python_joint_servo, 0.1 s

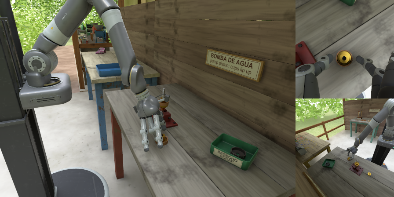R joints 11 36 -31 122 94 18 -4, 508 -352 873, 36 -28 -89, -62 -79 0, 64, tips 0 -45 176, 30 124 157, 0 43 178, -30 124 157. Torso joints 761. Camera 184 -966 1334, 36 85 -40, 92 -38 1
arm.servo_j([0.191, 0.629, -0.547, 2.137, 1.642, 0.319, -0.075])
arm.gripper.move(0.064)
arm.move_thumb(0.000, -0.045, 0.176)
arm.move_index(0.030, 0.124, 0.157)
arm.move_middle(0.000, 0.043, 0.178)
arm.move_ring(-0.030, 0.124, 0.157)
torso.move(0.761)

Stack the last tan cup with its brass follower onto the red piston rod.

arm.servo_j([0.180, 0.685, -0.560, 2.131, 1.772, 0.354, -0.202])
arm.gripper.move(0.065)
arm.move_ring(-0.030, 0.125, 0.157)
